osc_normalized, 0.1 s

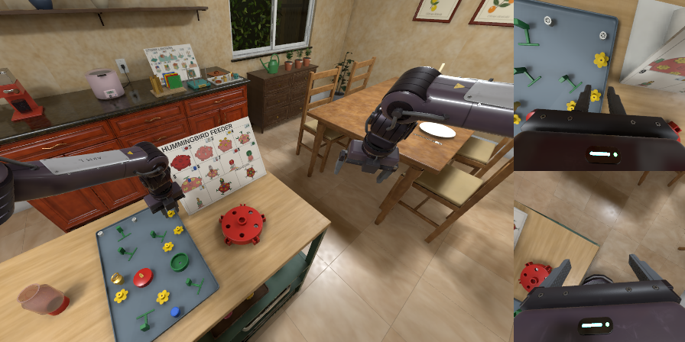R 549 -341 283, 27 -11 -96, -38 -92 -1, 110. L 602 281 86, 12 10 -99, 62 -78 0, 30. Base. Camera 141 -6 679, 75 -5 -66, -7 -100 0

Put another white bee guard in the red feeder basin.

[0.000, 0.000, 0.000, 0.000, 0.000, 0.000, -1.00, 0.031, 0.189, 0.000, 0.009, -0.018, -0.019, 0.45, 0.000, 0.000, 0.000]
